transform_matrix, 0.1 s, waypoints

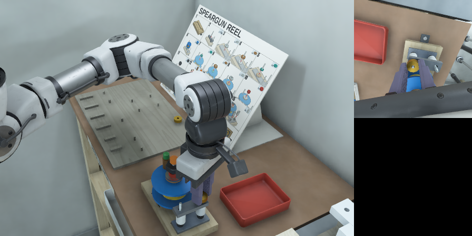R 544 -277 956, 0 0 -100, -98 -21 0, 22. Base. Camera 191 -638 1503, 51 64 -58, 78 -62 0
matrix: 0.212 -0.977 0.002 0.544 -0.977 -0.212 0.003 -0.277 -0.003 -0.003 -1.000 0.956; gripper: 0.022
base: 0.000 0.000 0.000

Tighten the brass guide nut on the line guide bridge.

matrix: 0.213 -0.977 0.002 0.544 -0.977 -0.213 0.004 -0.277 -0.003 -0.003 -1.000 0.956; gripper: 0.031
